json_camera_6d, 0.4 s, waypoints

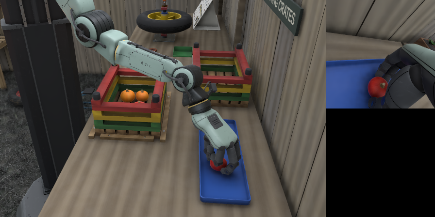R 162 155 920, 0 86 52, 64 40 -65, 43, tips 20 25 148, 31 87 150, 8 87 150, -13 49 78. Base. Camera 1483, 0 -86 -52
{"arm": {"position": [0.162, 0.155, 0.920], "rotation": [0.764, -0.334, 0.552, 0.645, 0.396, -0.654], "gripper": 0.043, "thumb": [0.020, 0.025, 0.148], "index": [0.031, 0.087, 0.150], "middle": [0.008, 0.087, 0.150], "ring": [-0.013, 0.049, 0.078]}, "base": [0.000, 0.000, 0.000]}

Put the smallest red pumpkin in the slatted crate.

{"arm": {"position": [0.145, 0.110, 0.922], "rotation": [0.781, -0.325, 0.534, 0.625, 0.404, -0.668], "gripper": 0.028, "thumb": [0.020, 0.034, 0.147], "index": [0.031, 0.083, 0.149], "middle": [0.008, 0.081, 0.148], "ring": [-0.013, 0.049, 0.073]}, "base": [0.000, 0.000, 0.000]}
